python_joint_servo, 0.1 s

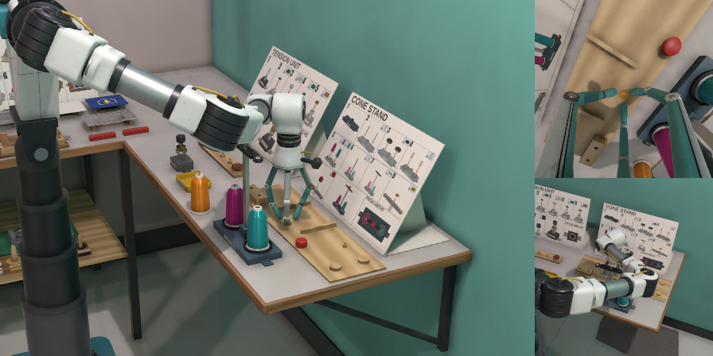R joints 63 35 -87 91 67 -78 -126, 583 -152 26, -1 0 -100, -100 -7 1, 29, tips 0 -21 200, 18 10 200, -18 10 199. Torso joints 452. Base. Camera -213 -1968 1037, 34 84 -41, 93 -38 0
arm.servo_j([1.095, 0.603, -1.526, 1.589, 1.168, -1.355, -2.192])
arm.gripper.move(0.029)
arm.move_thumb(0.000, -0.021, 0.200)
arm.move_index(0.018, 0.010, 0.200)
arm.move_middle(-0.018, 0.010, 0.199)
torso.move(0.452)
base.move(0.000, 0.000, 0.000)

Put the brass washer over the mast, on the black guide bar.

arm.servo_j([1.083, 0.596, -1.530, 1.571, 1.158, -1.338, -2.198])
arm.move_thumb(0.000, -0.020, 0.200)
arm.move_index(0.018, 0.011, 0.200)
